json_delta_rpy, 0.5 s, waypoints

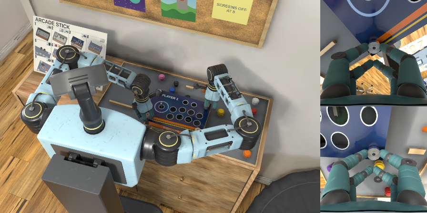R 479 -342 87, 0 0 -100, 100 -2 0, 17, tips 19 -16 131, 19 17 131, -19 5 127, -19 -7 127. L 341 -60 88, 0 0 -100, -65 -76 0, 18, tips 19 18 130, 19 -16 131, -19 -6 127, -19 6 127. Base. Camera -392 -354 1227, 57 17 -81, 26 -96 -1

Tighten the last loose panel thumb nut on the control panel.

{"right": {"position": {"x": -18.3, "y": 14.4, "z": 1.0}, "rotation": {"roll": 0.2, "pitch": 0.1, "yaw": -78.6}, "grip": 0.02, "thumb": {"thumb_x": 0.0, "thumb_y": 11.9, "thumb_z": -5.0}, "index": {"index_x": 0.0, "index_y": -21.4, "index_z": -9.5}, "middle": {"middle_x": 0.0, "middle_y": -8.0, "middle_z": -4.1}, "ring": {"ring_x": 0.0, "ring_y": 8.3, "ring_z": -4.0}}, "left": {"position": {"x": 21.9, "y": 5.5, "z": 0.5}, "rotation": {"roll": 0.1, "pitch": 0.0, "yaw": -79.0}, "grip": 0.03, "thumb": {"thumb_x": -0.4, "thumb_y": -12.8, "thumb_z": -4.9}, "index": {"index_x": 0.0, "index_y": 17.9, "index_z": -7.3}, "middle": {"middle_x": 0.0, "middle_y": 6.6, "middle_z": -3.0}, "ring": {"ring_x": 0.0, "ring_y": -6.6, "ring_z": -3.0}}, "base": {"forward": 0.0, "left": -0.1, "turn_left": 0.0}}
